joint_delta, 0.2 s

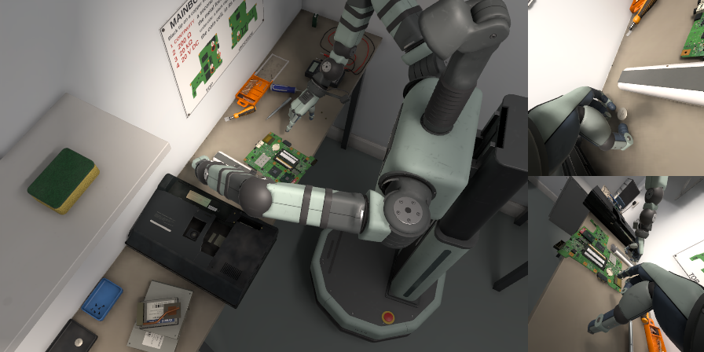R joints 125 34 -3 126 -32 8 -91, 404 -166 800, 9 15 -98, 55 82 18, 60, tips 12 -10 103, 13 89 104, 5 36 62, -9 34 56. L joints 97 13 36 67 7 -8 -60, 623 80 748, 0 0 -100, -75 66 0, 17, tips 14 -18 91, 14 -60 91, 5 -36 63, -8 -34 55. Torso joints 673. Base. Camera 181 649 1971, 20 -45 -87, -94 -34 -4

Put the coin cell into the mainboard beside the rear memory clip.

R500500500500500500500501t500500501i500500500m500499499r500500499 L505499501508503504503501t500500500i499499501m500500499r500500500 B500500500
